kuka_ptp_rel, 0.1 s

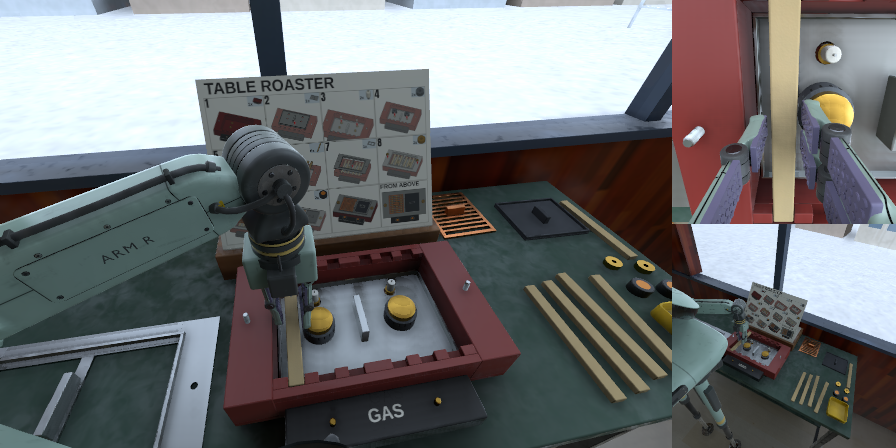R joints -76 104 61 138 -121 -98 112, 502 10 84, 0 0 -100, 0 -100 0, 27. Torso joints 540. Base. Camera 239 -14 478, 75 -13 -65, -17 -99 0

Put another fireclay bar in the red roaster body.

PTP_REL {A1 0.07, A2 0.26, A3 -0.70, A4 -0.46, A5 -0.64, A6 -0.43, A7 0.05}
GRIP(34.2)
